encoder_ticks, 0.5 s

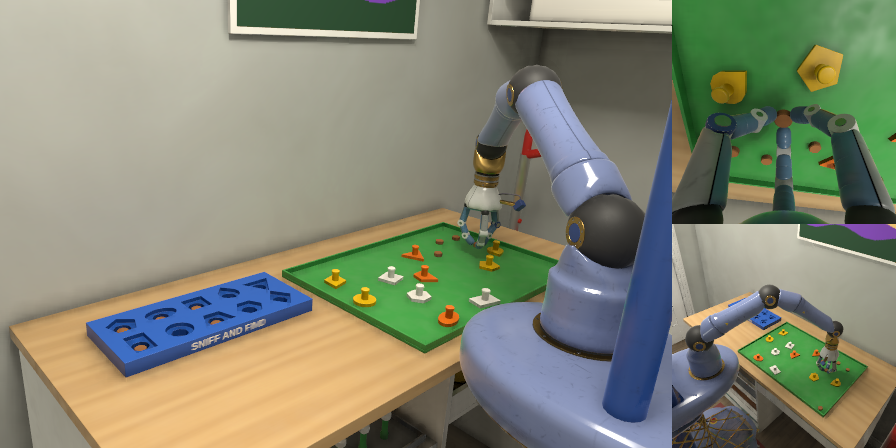R joints 33 54 -12 72 12 55 -121, 503 -374 51, 1 0 -100, 29 96 0, 18, tips 0 -18 145, 15 8 145, -14 8 146. Torso joints 470. Base. Camera -253 854 553, 68 -66 -32, -68 -73 5
2425,2659,1909,2863,2184,2679,676,18,0,-18,145,15,8,145,-14,8,146,470,0,0,2048

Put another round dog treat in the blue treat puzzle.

2277,2548,1893,3038,2187,2620,781,3,0,-16,145,12,7,143,-11,6,144,470,0,0,2048
